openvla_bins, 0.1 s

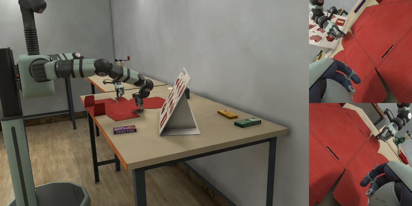R -98 30 1728, -3 92 38, -43 -35 83, 27, tips 14 10 93, 14 61 91, 5 37 63, -9 34 56. L -253 -40 2030, 12 99 10, -45 -3 89, 27, tips 14 -9 93, 14 -61 91, 5 -36 63, -8 -34 56. Base. Camera 470, -5 -97 -25

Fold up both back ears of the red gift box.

127 127 128 128 128 128 33 128 128 128 128 128 128 128 128 128 128 128 128 128 127 127 128 128 128 33 128 127 127 128 128 128 128 128 128 128 128 128 128 128 128
